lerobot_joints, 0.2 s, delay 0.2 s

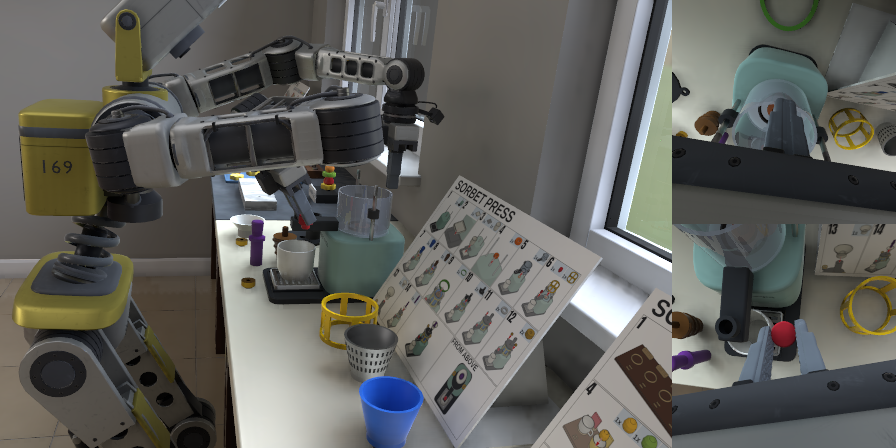R joints 102 22 -92 136 -110 88 -81, 333 -16 175, 49 14 -86, 29 -96 0, 24. L joints 113 12 -107 67 115 -89 52, 518 54 224, 0 0 -100, 0 -100 0, 0. Torso joints 389. Base. Camera 142 -1063 497, 22 93 -30, 97 -21 8
{"right_j1.pos": 102.2, "right_j2.pos": 22.3, "right_j3.pos": -91.5, "right_j4.pos": 136.1, "right_j5.pos": -110.0, "right_j6.pos": 88.4, "right_j7.pos": -81.4, "right_grip.pos": 22, "left_j1.pos": 112.9, "left_j2.pos": 12.4, "left_j3.pos": -106.9, "left_j4.pos": 67.4, "left_j5.pos": 115.0, "left_j6.pos": -88.5, "left_j7.pos": 51.5, "left_grip.pos": 0, "t1.pos": 388.6, "forward.pos": 0.0, "left.pos": 0.0, "turn_left.pos": 0.0}

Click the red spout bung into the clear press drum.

{"right_j1.pos": 109.7, "right_j2.pos": 4.7, "right_j3.pos": -89.6, "right_j4.pos": 122.4, "right_j5.pos": -97.2, "right_j6.pos": 97.6, "right_j7.pos": -57.7, "right_grip.pos": 13, "left_j1.pos": 112.9, "left_j2.pos": 12.5, "left_j3.pos": -106.9, "left_j4.pos": 67.5, "left_j5.pos": 115.0, "left_j6.pos": -88.4, "left_j7.pos": 51.6, "left_grip.pos": 0, "t1.pos": 388.9, "forward.pos": -0.2, "left.pos": 0.0, "turn_left.pos": 0.0}
